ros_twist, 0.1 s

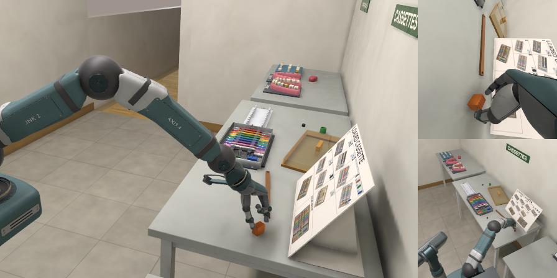R 389 -623 40, -25 -34 -91, 86 -52 -4, 26, tips 15 18 125, 15 75 126, 6 43 74. Base. Camera -452 -711 656, 87 27 -41, 32 -94 7

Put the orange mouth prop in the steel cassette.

twist: {linear: {x: 0.000, y: 0.001, z: -0.044}, angular: {x: 0.00, y: 0.00, z: 0.00}}
gripper: {position: 0.025}
thumb: {thumb_x: 0.000, thumb_y: 0.000, thumb_z: 0.000}
index: {index_x: 0.000, index_y: 0.000, index_z: 0.000}
middle: {middle_x: 0.000, middle_y: 0.000, middle_z: 0.000}
cmd_vel: {linear: {x: 0.000, y: 0.000}, angular: {z: 0.00}}
